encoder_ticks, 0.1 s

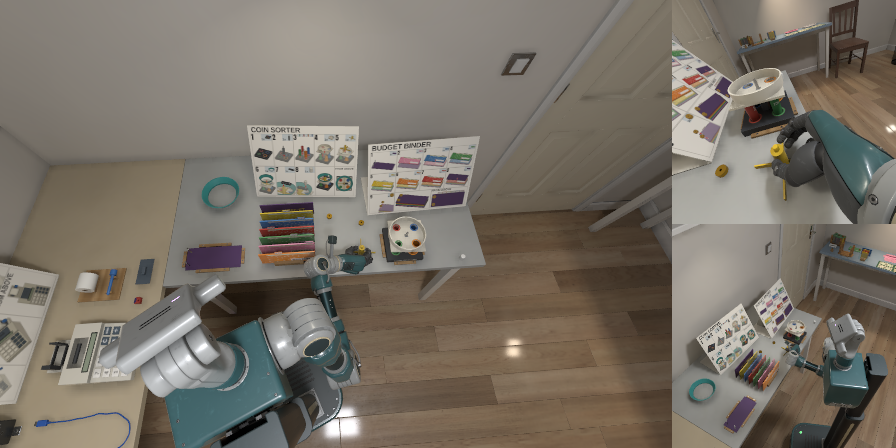R joints -21 7 16 122 -46 -91 138, 293 -463 48, 50 -58 -64, -75 -66 0, 26, tips 15 28 123, 24 69 125, 6 69 124, -10 40 66, -21 39 59. Torso joints 711. Base. Camera -64 -166 1151, 40 -21 -89, -45 -89 1
1809,2125,2236,3436,1523,1015,3623,26,15,28,123,24,69,125,6,69,124,-10,40,66,-21,39,59,711,0,0,2048

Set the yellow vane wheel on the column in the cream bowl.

1809,2137,2231,3427,1531,1011,3634,33,15,23,124,24,71,125,6,71,125,-10,40,66,-21,39,60,710,0,0,2048
